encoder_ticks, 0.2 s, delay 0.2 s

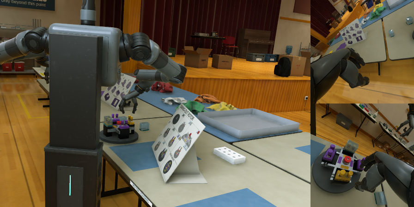R joints 43 50 -54 89 99 -66 -69, 532 -142 949, -1 0 -100, -19 98 0, 46, tips 16 15 123, 26 78 125, 6 78 125, -13 41 66. L joints 17 68 -17 104 73 -59 -4, 592 362 1089, 0 0 -100, -89 46 0, 39, tips 17 -19 124, 26 -74 125, 6 -75 124, -13 -40 66. Torso joints 818. Base. Camera -1250 -332 1425, 97 2 -23, 3 -100 8
2536,2618,1429,3060,3177,1302,1263,46,16,15,123,26,78,125,6,78,125,-13,41,66,2244,2826,1859,3231,2881,1380,2004,39,17,-19,124,26,-74,125,6,-75,124,-13,-40,66,818,0,0,2048

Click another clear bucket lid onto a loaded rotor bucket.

2464,2661,1432,3070,2984,1549,1680,46,17,15,123,26,79,125,6,78,125,-13,41,66,2245,2825,1858,3229,2881,1380,2003,39,17,-19,124,26,-74,125,6,-75,124,-13,-41,65,818,0,0,2048
